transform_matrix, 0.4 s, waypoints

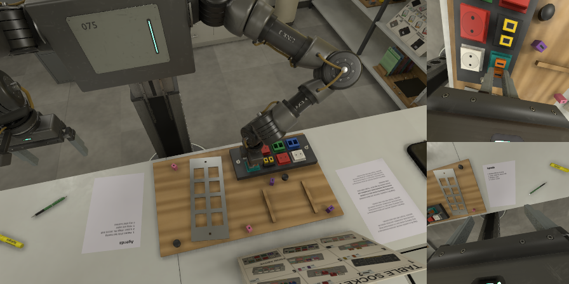R 367 -202 428, 0 0 -100, 0 -100 0, 110. L 314 329 73, 0 0 -100, 100 0 0, 19. Base. Camera 745 130 935, -54 7 -84, 20 98 -4
right matrix: 1.000 0.000 0.000 0.367 0.000 -1.000 0.000 -0.202 0.000 0.000 -1.000 0.428; gripper: 0.110
left matrix: 0.001 1.000 0.004 0.314 1.000 -0.001 0.000 0.329 0.000 0.004 -1.000 0.073; gripper: 0.019
base: 0.000 0.000 0.000

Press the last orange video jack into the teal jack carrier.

left matrix: 0.001 1.000 0.005 0.314 1.000 -0.001 0.000 0.328 0.000 0.005 -1.000 0.063; gripper: 0.009
